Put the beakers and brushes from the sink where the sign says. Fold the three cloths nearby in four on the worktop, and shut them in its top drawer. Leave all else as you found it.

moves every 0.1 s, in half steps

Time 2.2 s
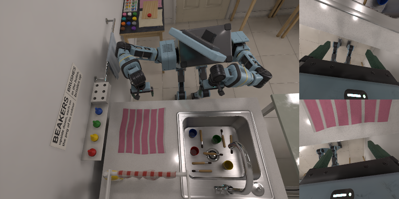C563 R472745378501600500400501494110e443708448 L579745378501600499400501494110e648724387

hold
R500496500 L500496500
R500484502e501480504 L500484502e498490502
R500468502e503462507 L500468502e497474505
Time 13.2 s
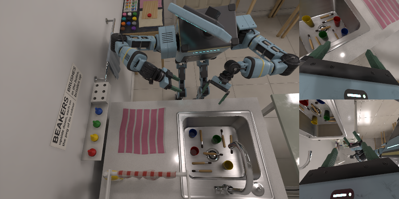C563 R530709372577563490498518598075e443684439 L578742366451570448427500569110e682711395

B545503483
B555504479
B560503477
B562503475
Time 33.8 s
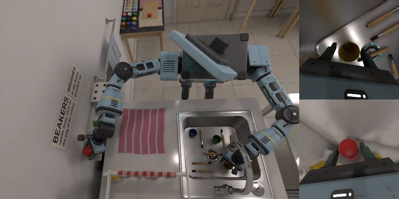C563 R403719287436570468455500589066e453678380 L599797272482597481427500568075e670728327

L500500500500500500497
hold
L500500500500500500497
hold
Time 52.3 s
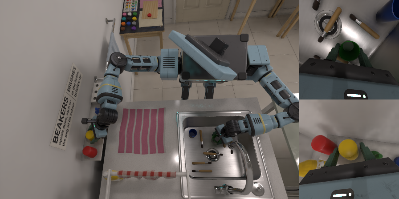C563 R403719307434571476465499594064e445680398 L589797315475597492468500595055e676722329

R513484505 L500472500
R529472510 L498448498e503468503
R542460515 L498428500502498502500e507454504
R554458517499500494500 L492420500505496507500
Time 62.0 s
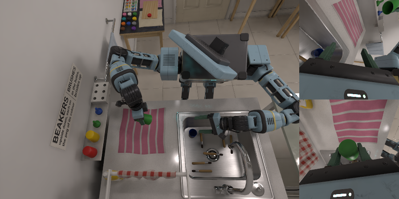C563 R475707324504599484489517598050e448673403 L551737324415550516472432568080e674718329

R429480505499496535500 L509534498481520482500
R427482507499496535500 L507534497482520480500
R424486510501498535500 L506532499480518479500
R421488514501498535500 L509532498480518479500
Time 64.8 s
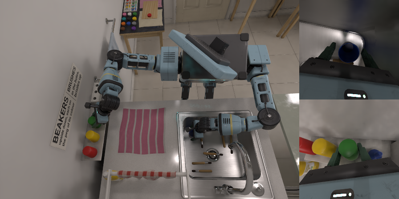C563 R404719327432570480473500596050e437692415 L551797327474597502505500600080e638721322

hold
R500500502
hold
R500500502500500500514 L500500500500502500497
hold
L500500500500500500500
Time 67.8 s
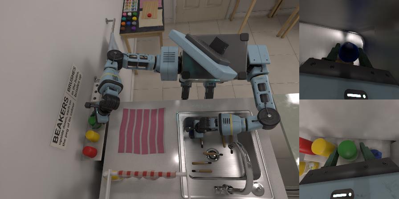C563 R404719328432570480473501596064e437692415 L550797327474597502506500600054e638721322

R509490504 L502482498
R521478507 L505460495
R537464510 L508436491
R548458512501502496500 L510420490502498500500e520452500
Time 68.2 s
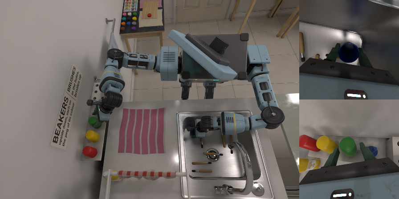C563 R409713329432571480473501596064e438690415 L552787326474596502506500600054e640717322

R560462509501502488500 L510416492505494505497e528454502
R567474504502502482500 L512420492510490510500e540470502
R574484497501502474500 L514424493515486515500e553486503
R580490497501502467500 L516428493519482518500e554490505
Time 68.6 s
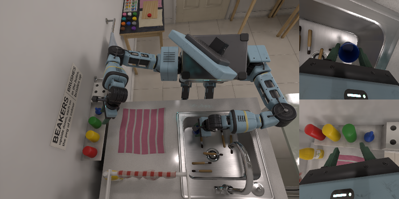C563 R422708330441579482474503597064e441683414 L554772325467594506499493600054e649710323

R583488495499504465500 L513426495521480519500
R581492495499504467500 L513430497521482519500
R581494495501502467500 L509440498520482521500
R581490495501502465500 L500448498520482521500
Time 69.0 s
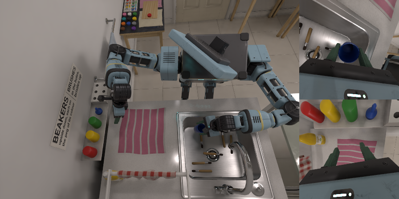C563 R442706329464592483479510597064e444677411 L557756324450585514486476596054e660709324

R583488495499504465500 L494456499521482519500
R583488495499504465500 L488462499521480519500
R583488495499502465500 L487466501521480519500e522508505
R581490495499502465505 L487466501518482520500e522510505
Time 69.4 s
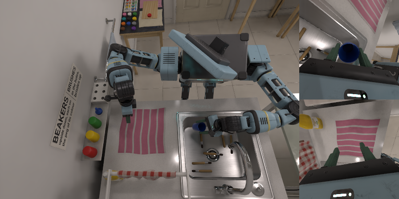C563 R460703328489598483484515598064e447673408 L555748324436575518477459588054e665711326

R575496495501504465500 L488466499518482520500e523514505
R571502495501504467503 L487464501520482521500e519508506
R566508496499502467500 L487466501521482519500e519508506
R564512497499502465500 L488466499521480519500
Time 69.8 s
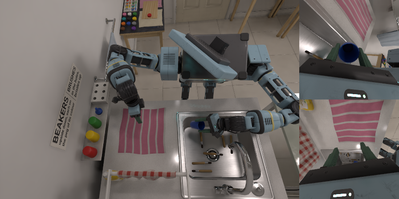C563 R475703327512598483491518598067e447673406 L552740324424562518473443578054e669713327

R562514497499504465500 L488468499520480521500
R562510495499504465503 L488464499518482520500
R562512495499502465500 L486466499518482520500
R562512495499502467500 L484468497520480521500
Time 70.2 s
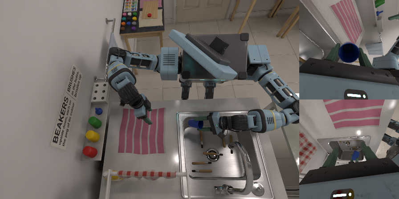C563 R489706326536591482498520598070e445677405 L549732324413547514472429565054e673716328

R562510495501502467500 L482470498520480521500
R562508495499504465503 L480470498520482521500
R562508495499504465500 L478472497519482518500
R560508496499502465500 L476474497519480518500e500472500
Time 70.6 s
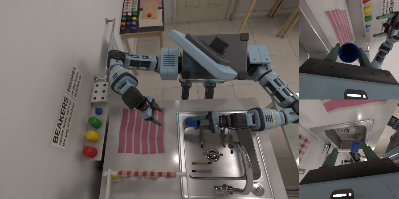C563 R501707325555581481505519598073e443681405 L545727323406534508475418551054e673716328

R558508496499502467500 L478474497519480518500e496452501
R554508495500502469500 L482474500517484518500e491428504
R542504497501502478500e497510495 L482478508515490515500e490484498
R527504498499502485505e493518496 L487484503514490513500e494576491
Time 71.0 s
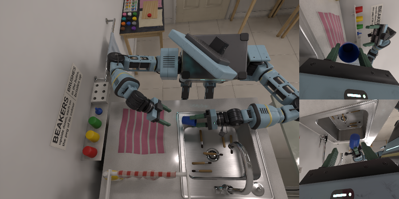C563 R513709324571567480511517598073e441685403 L540722324402520501482409536054e672707328

R519502498498502489500 L492486490512486511500e491606492
R513502497500500490497 L492482488512484513500e486588497
L485478495515484515500e476590499
R502500502 L483476494517482518500e463596502
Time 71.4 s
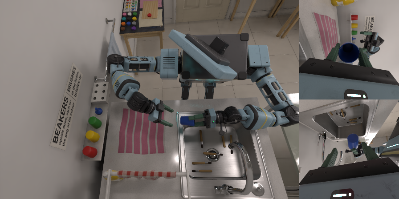C563 R515709324575563480512517598075e440687403 L538717322401510491488404525054e668728327

L487478493515484515500
L493486496512490513500
L496492499
L498498500
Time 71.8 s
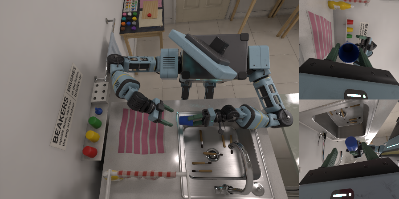C563 R515709324575563480512517598075e440687403 L536714322401504485494402518054e663739328

L500500500500498500500
hold
L500500500
hold
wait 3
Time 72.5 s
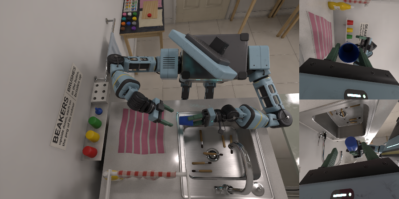C563 R515709324575563480512517598075e440687403 L536714322401504485494402518054e663740328

R515506499
R531512496
R546518493
R555520493
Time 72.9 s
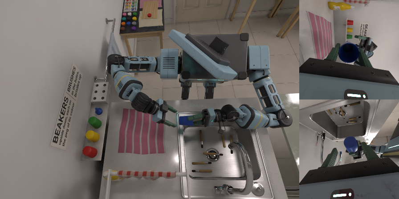C563 R520711324575563480512517598075e442685400 L536714322401504485493402518054e663740328

R551526492
R542528493
R530524492
R522518494
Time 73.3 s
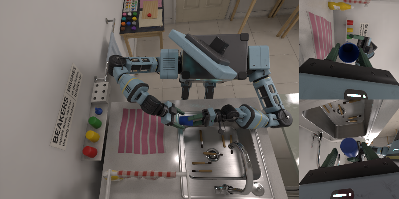C563 R531717322575563480511517598075e445682395 L536714322401504485493402518054e663740328

R511510496
hold
hold
hold
R500500500500500500497 L500500498
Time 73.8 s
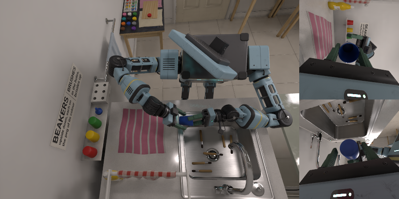C563 R532718322575563480512517598075e445681394 L536714322401504485494402518054e663740328

hold
R500500500500500502497
hold
R500500500500500500497
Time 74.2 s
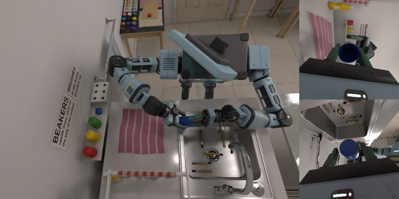C563 R532718322574564480511517598069e445681394 L536714321401504485494402518054e663740328

hold
R500500500500500500497
hold
R500500500500500500497
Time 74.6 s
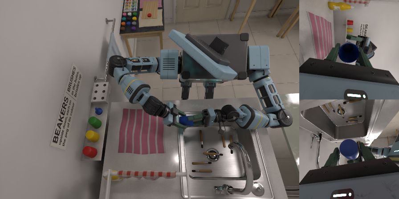C563 R532718322574564480511517598063e445681394 L536714321401504485493402518054e663740328

hold
R500500500500500500497
hold
R500500500500500500497
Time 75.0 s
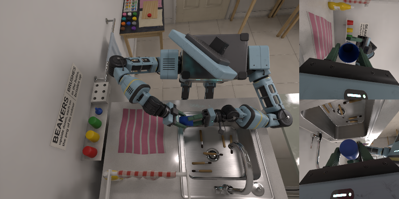C563 R532718322574564480511517598057e445681394 L536714321401504485493402518054e663740328

hold
R500500500500500500497
hold
R500498500500500500497
hold
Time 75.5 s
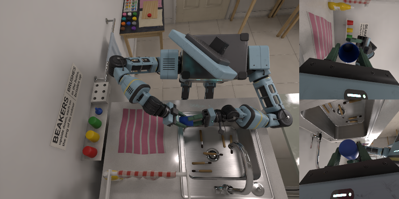C563 R532718322574564480511517598051e445681394 L536714321401504484494402518054e663740328

R500500500500500500497
R500500500500500500497
R500500500500500500497
R500500500500500500497
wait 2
R500500500500500498497 L500500500500500500526
hold
R500500500500500500500
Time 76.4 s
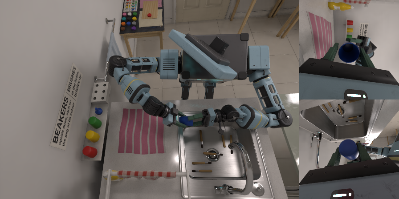C563 R532718322575563480511517598050e445682394 L536714321401504484494402518071e663740328

hold
R500500500
hold
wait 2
R500494500 L500494500e493506503
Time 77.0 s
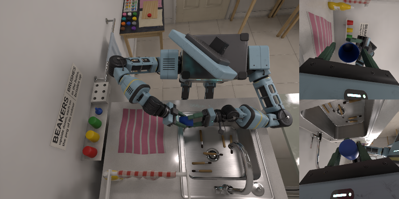C563 R532718322575564480511517598050e445681394 L536714321401504484494402518080e663740328

R500478500e505474505 L500478502498500500500e483520511
R500460502498500500500e508450510 L500462502e473522519
R500448502e510438512 L500448502e468514524
R500442502e510438510 L502444502e466504524
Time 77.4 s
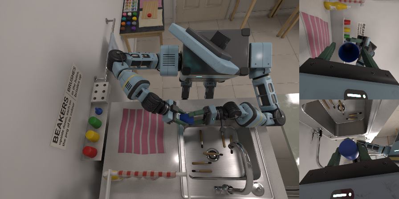C563 R532710322575563480511518598050e447672396 L536706322401503485494402519080e658743331

R500450500e509446506 L500452502500500500500e473496523
R500460498e507450504 L500460500e476492526
R500470498e508452502 L498468498e479494530
R500484498e506458499 L499484496502500498500e482502537
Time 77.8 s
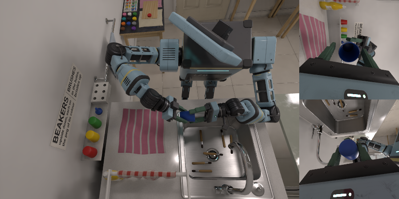C563 R532700322575563480511518598050e448661397 L536697322401503485494402519080e652742336

R498500498502500500500 L498502498e484514529
R498506498 L500508498e491516512
hold
hold
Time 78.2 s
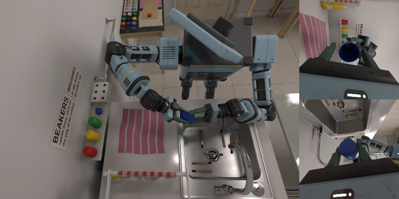C563 R532701321575564481511517598050e449659396 L536697321401504485493402518080e650744340

hold
B499500498
B496501487
B491502471
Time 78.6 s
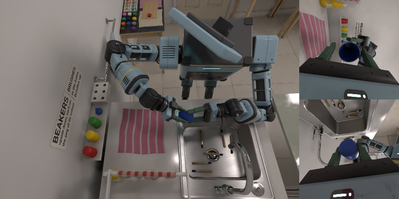C563 R531701322574564480512517598050e449658399 L535697322401504486493402518080e649744340

B487504455
B483505443
B481505435
B480506432
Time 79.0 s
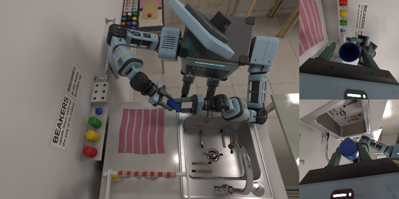C563 R515700342569563466530517594050e448658427 L519697341400504505497402519080e636744336

B481506434
B483505440
B486504451
B490503466
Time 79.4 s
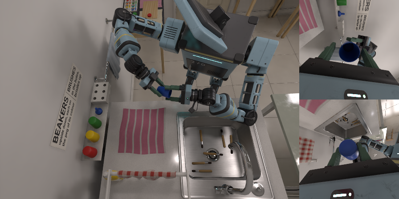C563 R505700359563563456545517588050e453658458 L509697358402504520500402520080e622744335

B495501482
hold
hold
hold
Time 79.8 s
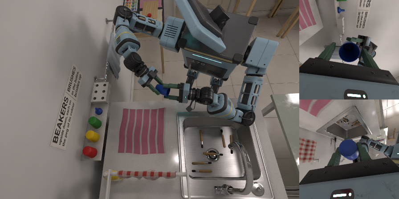C563 R503701362562564454547517586050e455658463 L507697361403504523500402519080e620744335

hold
hold
hold
hold
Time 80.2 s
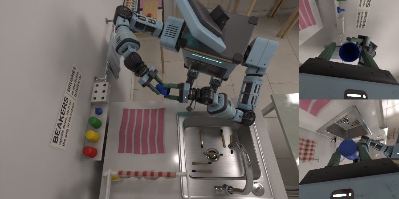C563 R503700362562564454547517586050e454658463 L507697361403504523501402520080e620744335

R484502507e492516510 L517500495
R468502516500498502500e484532519 L539500490500500500496
R454502517501496506500e484534519 L557504483497502497500
R448500512501494515500e490522508 L563510481491502496500
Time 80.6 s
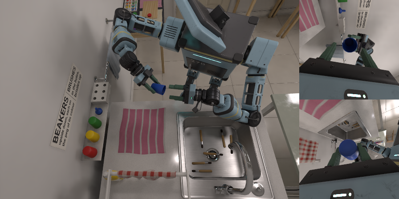C563 R496701365560566455545518587050e452663466 L516698359403506524499402521076e627744333

R449500501503492523500e499500494 L556526475484504490496
R453498492504490529500 L544540477476508487500
R456498487504490531500 L536548475473510484497
R456498487504490531500 L532550474471510482500
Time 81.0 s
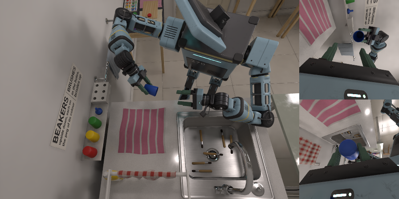C563 R487701364550577460536524590050e453661463 L525705354405518526493407536069e641739330

R453496488504490531500 L530548474471510482497
R453496488504488531500 L532550474471510484500
R453496488502488531500 L532550474471510484497
R453494488502490531500 L532550472471508482500
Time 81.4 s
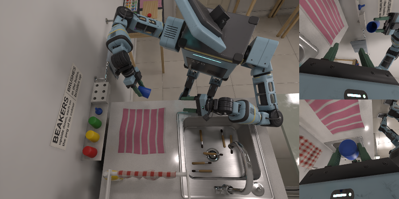C563 R475700361532588465520530593050e456656458 L533717348411537526484420558063e649734328

R453494488504490531500 L532550474473508482497
R454494486504488531500 L534550473471508484500
R454494486504488531500 L535550471471508484497
R454494486504490531500 L535550471471510482500
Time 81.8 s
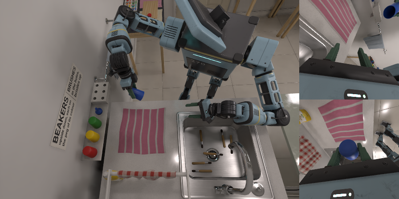C563 R465699358513594470505530595050e459651452 L540728342418553522479437575057e655731328

R453494488503490533500 L535552471473510482497
R452492488502490531500 L535556469473512482500
R454492486502488531500 L540566468476514480497
R454494486504488531500e506498483 L542570466478514479500
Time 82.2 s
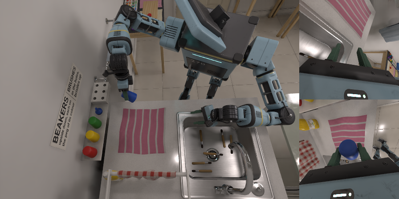C563 R455697355493596471490528595050e463648448 L548741335429568517479456587051e660729328

R452494486504490531500e497508483 L544576464478516479497
R450494487504490531500e495512487 L547576463478518479500
R447496491502488531500 L547576463478516479497
R444500492502488531500 L545574462478516479500
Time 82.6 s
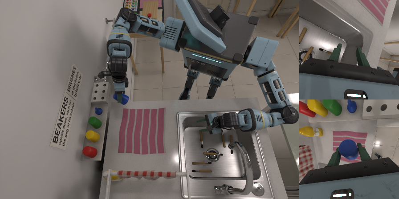C563 R444697353474592472476522595050e462650445 L558758327442580513485474595045e665729329

R442500492504490531500e495510493 L545574461478516477497
R440502491504490531500e489518494 L544574458480516477500
R440504491502490531500 L539572453482516480500
R442500494502488531500 L534568448485516483500
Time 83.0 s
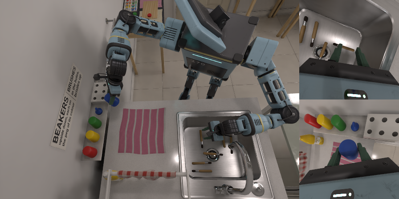C563 R431697351455585471465513593050e461652444 L567773317456590507494489599042e666730330

R442500494504488531500 L532570443488516481500
R442500492504490531500 L529568441489514483500
R441502490502490529500 L525566438489514483503
R441502488501492525500 L523564439491514484500
